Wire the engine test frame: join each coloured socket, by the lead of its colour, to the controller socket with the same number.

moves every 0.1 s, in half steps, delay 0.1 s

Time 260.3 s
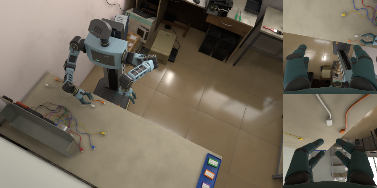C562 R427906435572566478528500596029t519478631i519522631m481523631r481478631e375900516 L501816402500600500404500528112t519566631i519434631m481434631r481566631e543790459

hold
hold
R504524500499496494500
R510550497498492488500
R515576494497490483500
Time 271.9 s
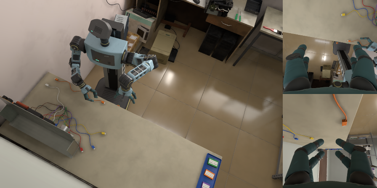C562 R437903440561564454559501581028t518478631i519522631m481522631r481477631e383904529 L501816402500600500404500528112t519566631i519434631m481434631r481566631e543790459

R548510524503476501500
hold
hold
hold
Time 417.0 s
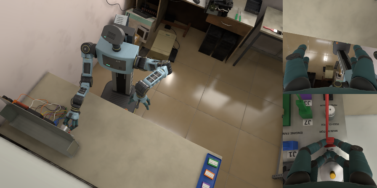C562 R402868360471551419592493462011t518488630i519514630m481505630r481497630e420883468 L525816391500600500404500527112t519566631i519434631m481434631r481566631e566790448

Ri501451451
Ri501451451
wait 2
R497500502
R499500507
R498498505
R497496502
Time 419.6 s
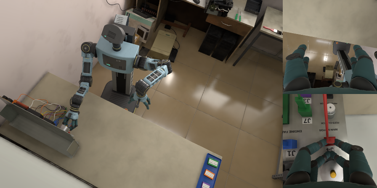C562 R402867360472550418593493464010t519489629i519515630m481505630r481497630e419882467 L525815392500600500404500527112t519566631i519434631m481434631r481566631e566790448

R500504504498504501500e512510505
R500502509500504500500
R498500505
R495498503
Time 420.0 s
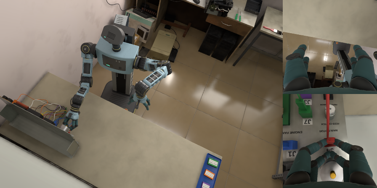C562 R402868360471551419593493463010t519489629i519515630m481505630r481497630e420883468 L525816390500600500404500527112t519566631i519434631m481434631r481566631e566790448

R493498499
R494498497
R494500497
R494500497
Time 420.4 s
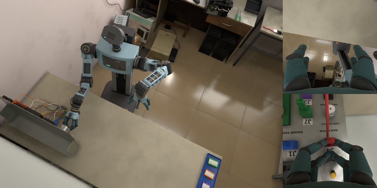C562 R402867360471551419592493462010t519489629i519515630m481505630r481497630e420883468 L525816391500600500404500527112t519566631i519434631m481434631r481566631e566790448

hold
R494500497
hold
hold
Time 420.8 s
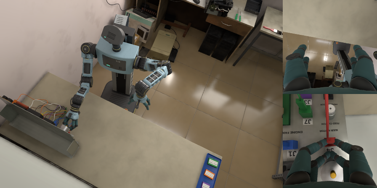C562 R402867360471551419592493462010t519489629i519515630m481505630r481497630e420883468 L525816391500600500404500527112t519566631i519434631m481434631r481566631e566790448

R492502493498500501500
R489504488
R487504485496498500500
R486506483
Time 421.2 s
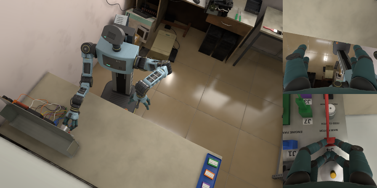C562 R402867360471551419593493463010t519489629i519515630m481505630r481497630e420883467 L525816391500600500404500527112t519566631i519434631m481434631r481566631e566790448

R486508483
R486508483
hold
hold
R485510481497500502500
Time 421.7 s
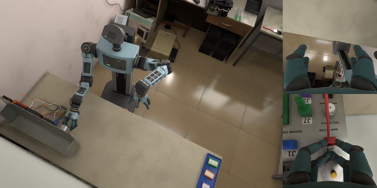C562 R401867360472550418593493464010t519490628i519516630m481505630r481497630e419882467 L525815392500600500404500527112t519566631i519434631m481434631r481566631e566790448

R482512480
hold
R484512479497500502500t499533476
hold
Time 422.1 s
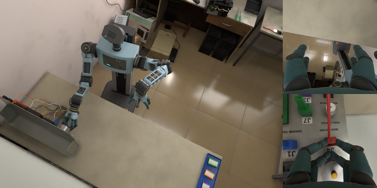C562 R401867359473550418593493465010t519491627i519517630m481505630r481497630e419882467 L525815392499600500404500527112t519566631i519434631m481434631r481566631e566790448

hold
hold
R493504492500504500500t500525485i500456468m500461466r500539463
R500502496502506499500t500509496i500482493m500484492r500516491
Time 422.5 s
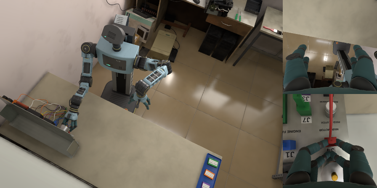C562 R401868358473549417593493465010t519491627i519517630m481505630r481497630e418882467 L525816391500600500404500527112t519566631i519434631m481434631r481566631e566790448

R502500499502506499500t500499500i500501500m500501500r500499500
R504498500t500497500i500503500m500503500r500497500
R505498502500502500500t500497500i500504500m500504500r500497500
Rr500498499
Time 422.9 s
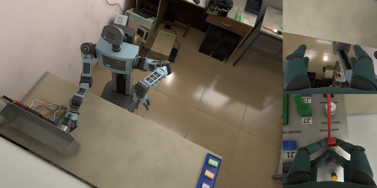C562 R401868358471551419592493462016t519487627i519520631m481508630r481493631e419882467 L524816390500600500404500527112t519566631i519434631m481434631r481566631e566791448

Ri500499500
R502496508i500496500
R510494522500500504500
R521492541503500510500t500494501i500503500m500510500r500490501
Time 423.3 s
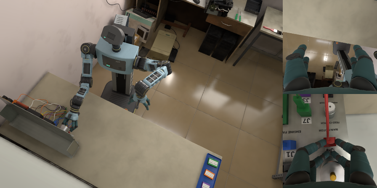C562 R402867358470551419592493462018t519485628i519519631m481510630r481492630e420882467 L525816391500600500404500527112t519566631i519434631m481434631r481566631e566790448

R538490571499502514500t500482502i500511500m500519500r500478500
R551488598494502515500t500482502i500511500r500480500
R558490623486504512500t500491502i500508500m500512500r500486500e530570582
R555494641483506510500t500499501
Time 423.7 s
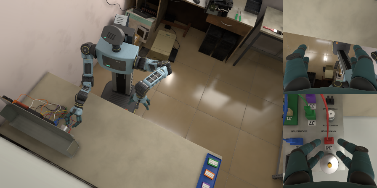C562 R408866370466547418592500462043t519469630i519528631m481526631r481474631e422888472 L525816390500600500404500527112t519566631i519434631m481434631r481566631e566790448

R531504652485508506500
R501516656491508505500
R468530647500506500500
R447538633506506499500
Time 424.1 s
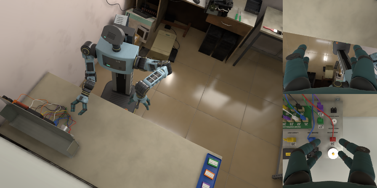C562 R412867395462539416591500458044t519470631i519530631m481530631r481470631e424900490 L525816391500600500404500527112t519566631i519434631m481434631r481566631e566790448

R445534607510506497500
R456526580
R474514547505504497500
hold
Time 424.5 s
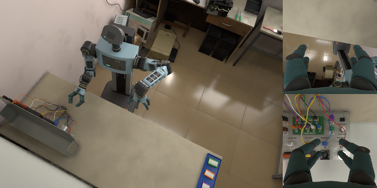C562 R404872413460542419590500456044t519470631i519530631m481530631r481470631e420905507 L525816391500600500404500527112t519566631i519434631m481434631r481566631e566790448

hold
hold
R499500503
hold
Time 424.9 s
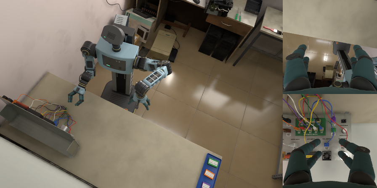C562 R403872414460544419590500455044t519470631i519530631m481530631r481470631e420906509 L525816390500600500404500527112t519566631i519434631m481434631r481566631e566790448

hold
hold
hold
hold
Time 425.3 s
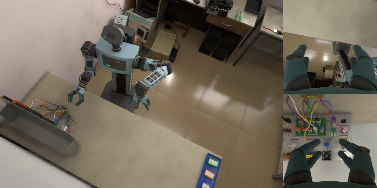C562 R403873414460544419589500455044t519470631i519530631m481530631r481470631e420906509 L525816391500600500404500527112t519566631i519434631m481434631r481566631e566790448

hold
hold
hold
hold
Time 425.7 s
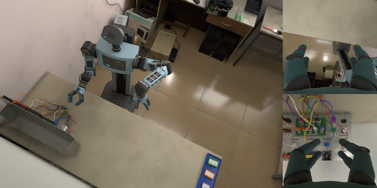C562 R403873414460544419589500455044t519470631i519530631m481530631r481470631e420906509 L525816391500600500404500527112t519566631i519434631m481434631r481566631e566790448

done
